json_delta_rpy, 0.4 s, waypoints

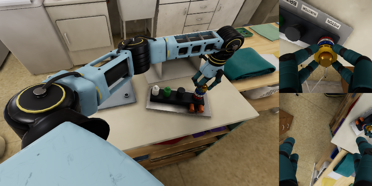R 541 -179 488, 0 0 -100, 0 100 0, 112, tips 19 -66 131, 19 66 131, -19 66 131, -19 -66 131. L 586 144 139, -1 -2 -100, 89 -46 0, 23, tips 19 20 129, 19 -20 130, -19 -22 131, -19 21 131. Base. Head 46 52. Camera 108 54 598, 42 44 -79, 72 -69 0

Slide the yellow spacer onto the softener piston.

{"right": {"position": {"x": -0.1, "y": -0.6, "z": 0.0}, "rotation": {"roll": 0.0, "pitch": -0.1, "yaw": 0.0}}, "left": {"position": {"x": -0.2, "y": 0.0, "z": 0.3}, "rotation": {"roll": 0.0, "pitch": -0.1, "yaw": 0.0}, "grip": 0.32, "thumb": {"thumb_x": -1.1, "thumb_y": 8.8, "thumb_z": 1.6}, "index": {"index_x": 0.0, "index_y": -8.1, "index_z": 0.5}, "middle": {"middle_x": 0.0, "middle_y": -6.1, "middle_z": 0.0}, "ring": {"ring_x": 0.0, "ring_y": 6.8, "ring_z": 0.0}}, "base": {"forward": 0.4, "left": -0.1, "turn_left": 0.0}, "head": {"pan": -0.1, "tilt": 0.0}}
